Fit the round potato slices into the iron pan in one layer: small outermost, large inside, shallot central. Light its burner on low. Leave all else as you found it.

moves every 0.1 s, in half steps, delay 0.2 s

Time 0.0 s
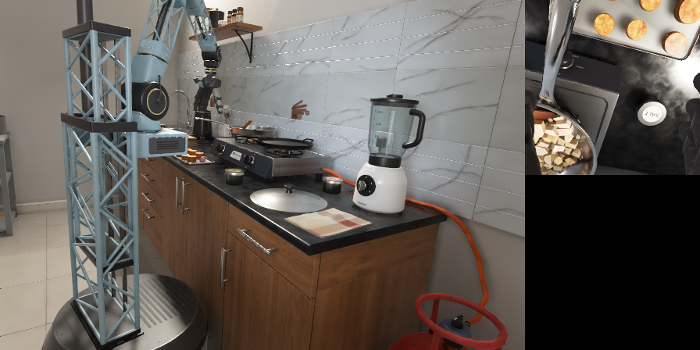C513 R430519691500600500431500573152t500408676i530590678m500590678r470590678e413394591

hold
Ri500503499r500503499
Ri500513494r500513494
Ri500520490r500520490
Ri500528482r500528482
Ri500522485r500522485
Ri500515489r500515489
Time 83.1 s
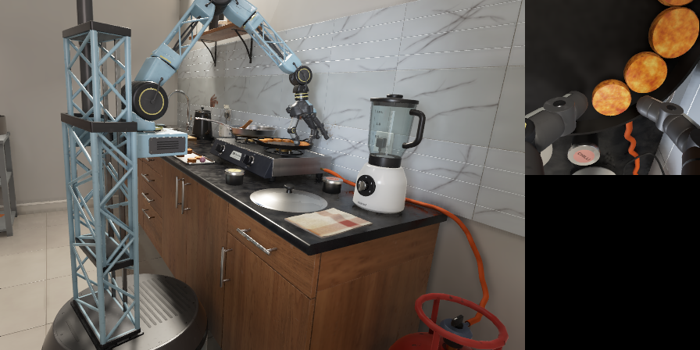C513 R549543616515599497583489555053t500461676i530615665m500537678r470614665e448408596

R502500499i500504496
Rr500502498
Ri500502499
hold
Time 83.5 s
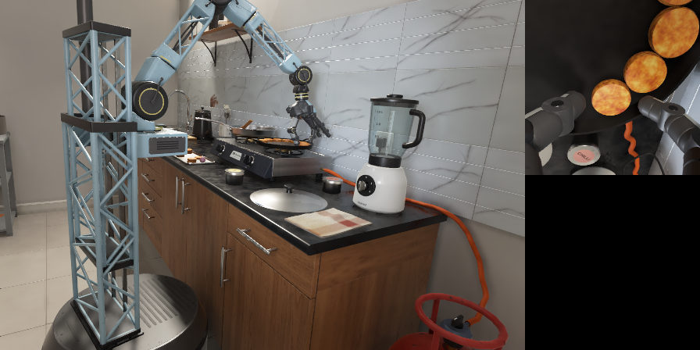C513 R549543616515599497583489555055t500460676i530623658m500538678r470624657e448408596

Rr500501499
hold
R496486502t500499500m500502500
R490458502
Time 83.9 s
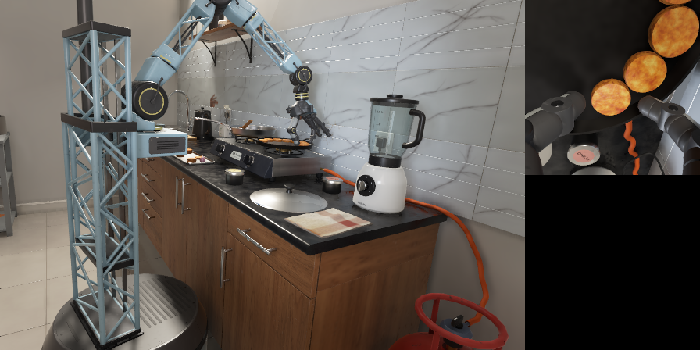C513 R549543616515599497583489555055t500460676i530625657m500538678r470624657e448408596

R471428509500494500500
R441410516498484501500
R413412527498476501500
R394424532499470503500
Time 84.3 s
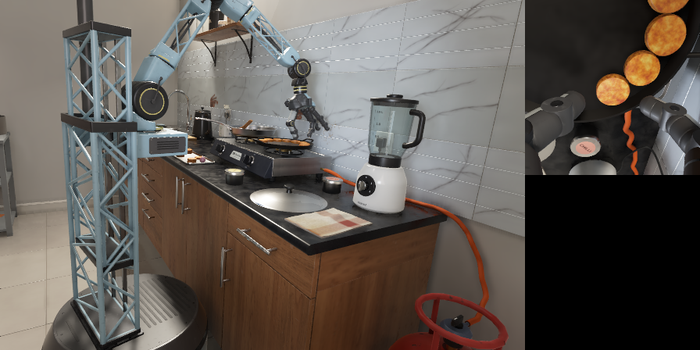C513 R546534617515599498581489557057t500459676i530625657m500539678r470624657e444404593

R383440537499468503500
R376452538499464503500
R372462538497462504500
R370470539497458504500
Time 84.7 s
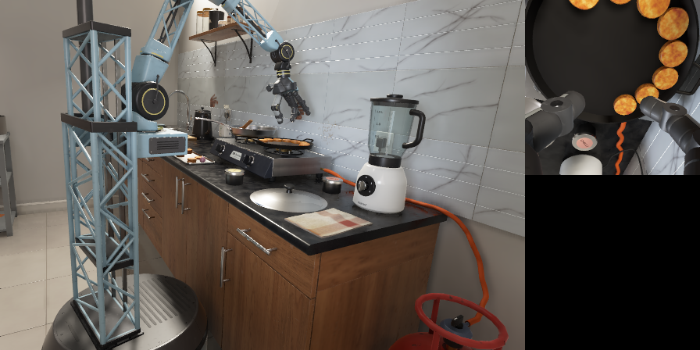C513 R524519623515599500568490573057t500459676i530625657m500539678r470625657e427394582

R370476539497458504500
R368480540499454503500
R368484538499454503500
R368488538497452504500
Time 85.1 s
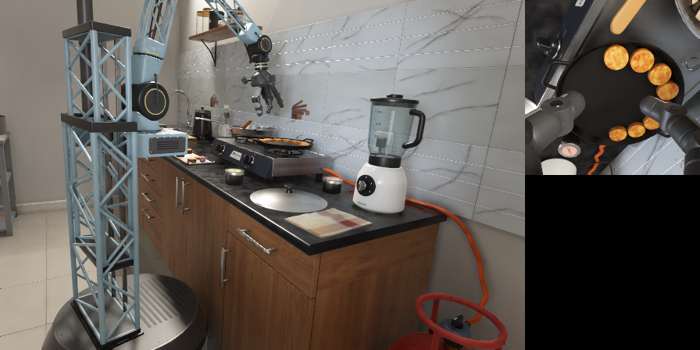C513 R499513631514599503544491589057t500459676i530625657m500540678r470625657e412388570

R368492540497450504500
R367496541496448502500
R366502539496448502500
R366506539497448504500
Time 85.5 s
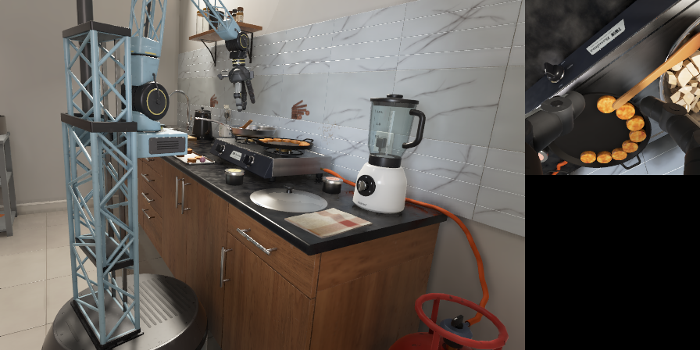C513 R473511639512599506512493599057t500459676i530625657m500540678r470625657e402386559

R368510540497448504500
R369512542499448503500
R367516541499448503500
R367520542499448503500
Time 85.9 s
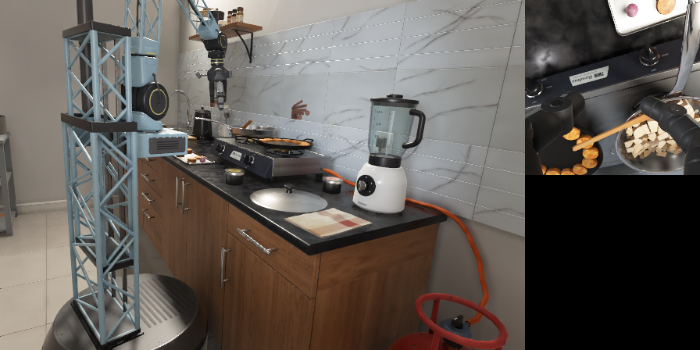C513 R446512647510599507476495597057t500459676i530625657m500540678r470625657e396385553

R370524543498450501500
R372528547498450501500
R373534549498452501500
R376542552499454503500
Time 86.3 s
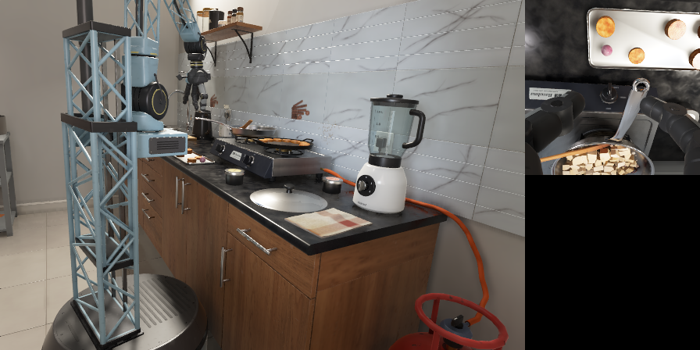C513 R420516655508599509444497583057t500459676i530625657m500540678r470625657e395385554

R384554554499456503500
R395568558498458501500
R422586563500460500500
R457604564501462502500e500530626
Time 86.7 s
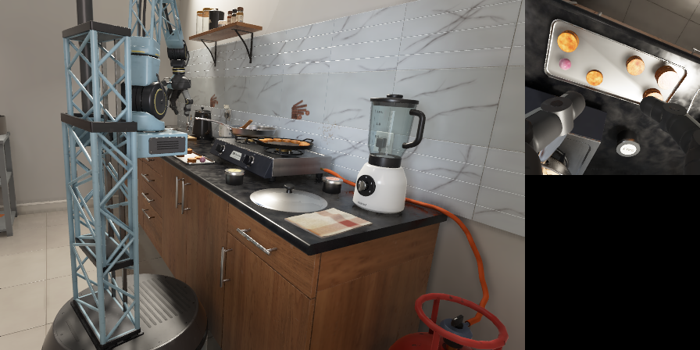C513 R397525665505599509421498561057t500459676i530625657m500540678r470625657e395386565

R494620558501466502500
R518624547501470502500
R527618534503474501500
R526602523503480501500
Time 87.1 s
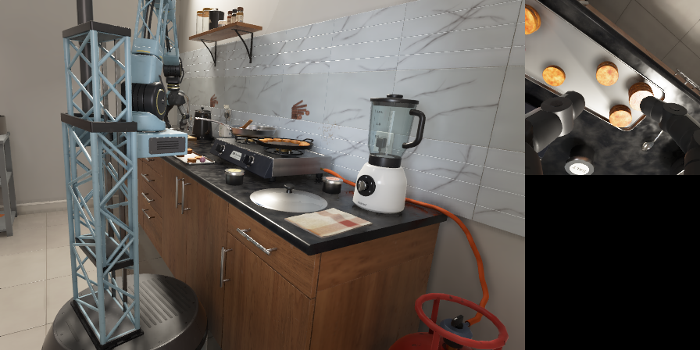C513 R390545677503600509408499539057t500459676i530625657m500540678r470625657e395392589

R516582515503488501500
R509560509
R504538505
hold
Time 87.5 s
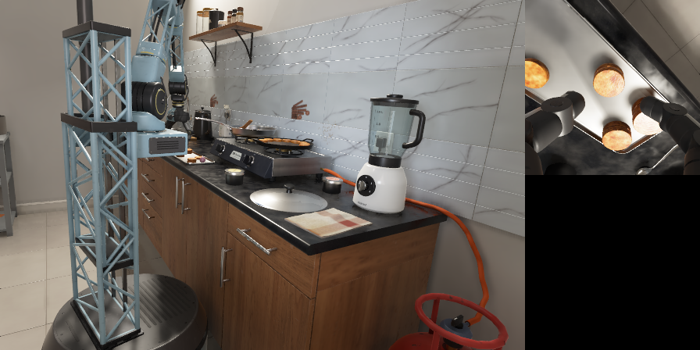C513 R393564681501600510404499528057t500459676i530625657m500540678r470625657e399400608

hold
hold
hold
R502520499t500501500m500499500
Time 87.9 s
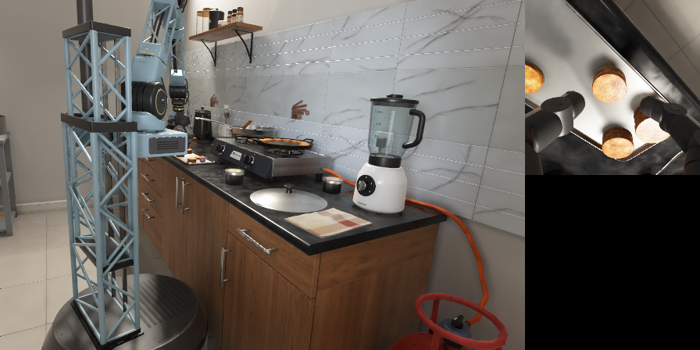C513 R394567682501599510404499528057t500459676i530625657m500540678r470625657e399402612

R504540498t500505500m500496500
R504548498t500508500m500492500
R503538501t500511500m500489500
R502522499t500502500i500499500m500498500r500499501
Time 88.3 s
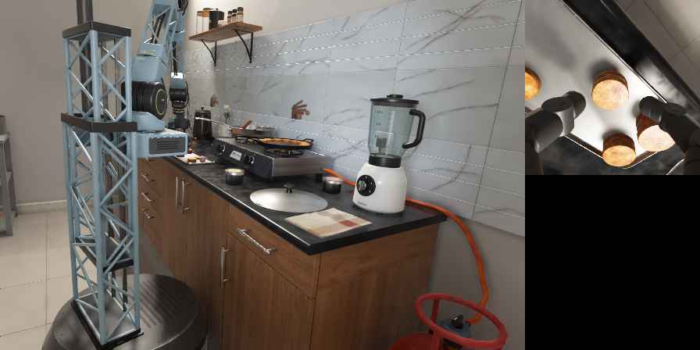C513 R394572681501599510404499528054t500461676i530625657m500538678r470625657e399404615

Rt500504499i500496503m500494499r500495504
Rt500503499i500493506r500493506
Rt500505499i500492506m500494499r500492506
Ri500492506r500492506
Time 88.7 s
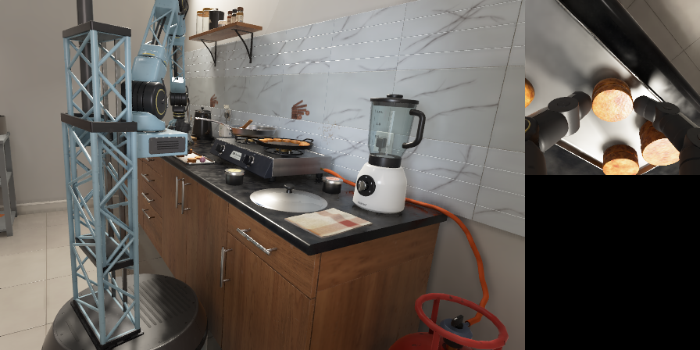C513 R394576682501599510404499528042t500466676i530622659m500531677r470622659e399407619

Ri500492506m500495499r500492506
Ri500492505r500493505
R500484496i500492505m500494499r500493505
R499458487i500493505r500492505
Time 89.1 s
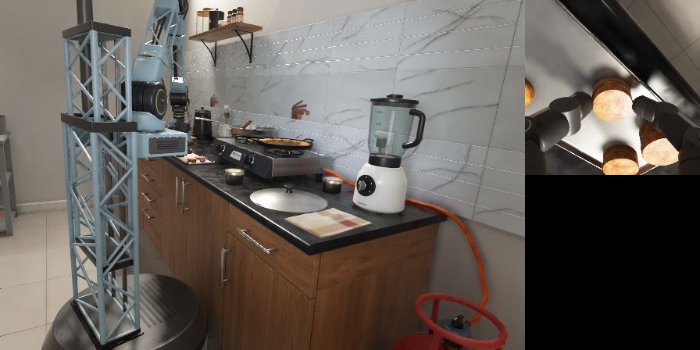C513 R394576682501599510404499528040t500468675i530613666m500531677r470613666e399407619

R495430467500498500500i500494503r500493504
R493416437501496502500
R493416415501494502500
R502426400500494504500
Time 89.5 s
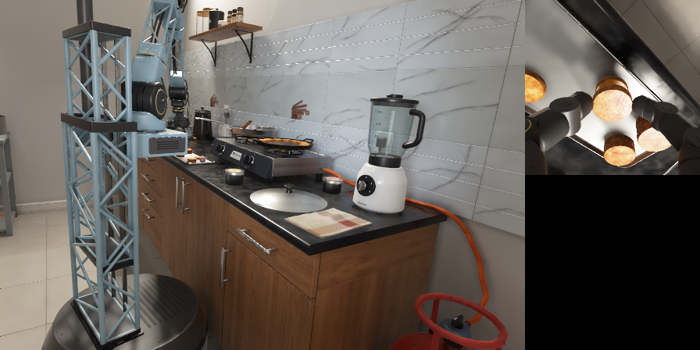C513 R394567677501599511404499527040t500468675i530604672m500531678r470604671e399402612

R512438395500494504500
R532446394498492505500
R553448396498492505500
R576452407498490505500
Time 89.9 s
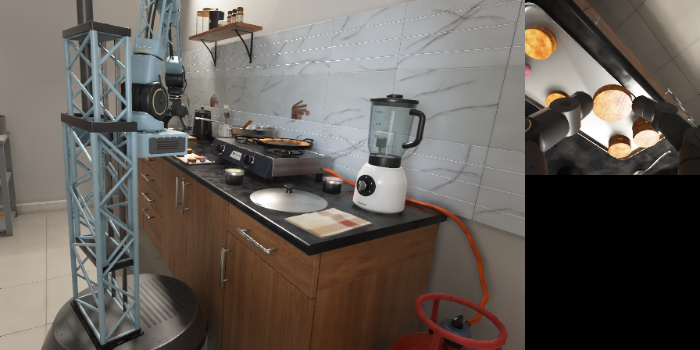C513 R395553658499599512403496523040t500468675i530602672m500531678r470603672e400391587

R596456417499490507500
R613460429499490507500
R625464437499490507500
R632470447498488505500
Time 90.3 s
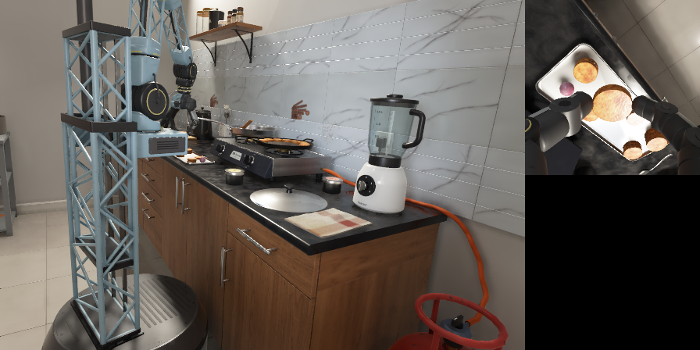C513 R410544640494599512402492516040t500468675i530602672m500531678r470603672e397386563

R637474453498488505500
R641478460498488505500
R643480466498490505500
R644484472497490504500
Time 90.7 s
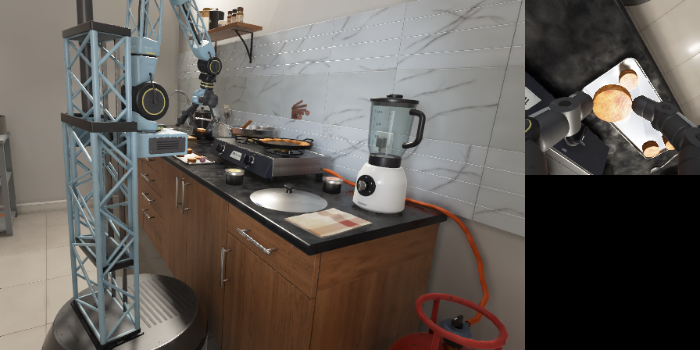C513 R435538629487598512401487508040t500468675i530602672m500531678r470603672e398386556

R646488478499490503500
R646492482499490503500e573516556
R647496488499490503500
R643500495497492504500
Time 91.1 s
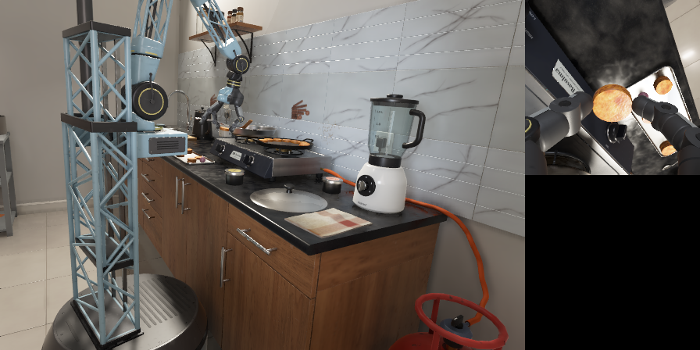C513 R462534624483598511402483500040t500468675i530602672m500531678r470603672e408387563

R639506494499494503500
R625510494499494503500
R603514498
R572520502
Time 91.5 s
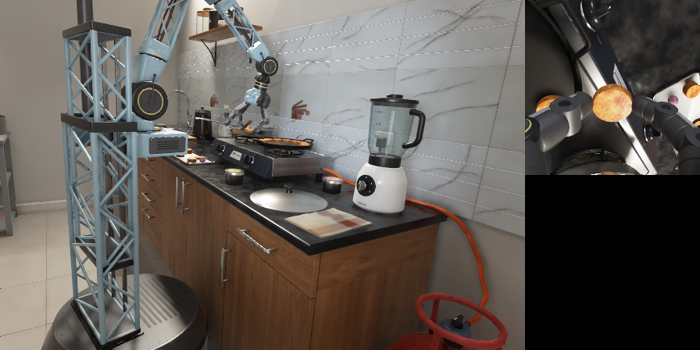C513 R490534623479597510402479495040t500468675i530602672m500531678r470603672e425392574

R545524501
R522518501
hold
hold
